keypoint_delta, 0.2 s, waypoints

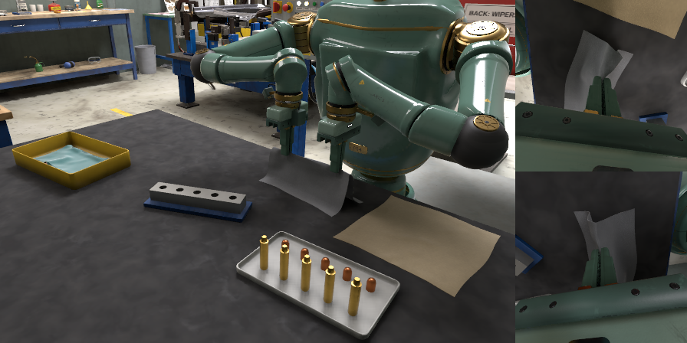R 73 390 933, -1 100 -1, 68 1 73, 2. L 184 389 829, 0 100 0, -68 -1 -74, 2. Base. Camera 486, 0 44 90, 100 0 0

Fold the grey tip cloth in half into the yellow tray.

R498467499504501504498501498 L498467499504501505498501498 B500500500
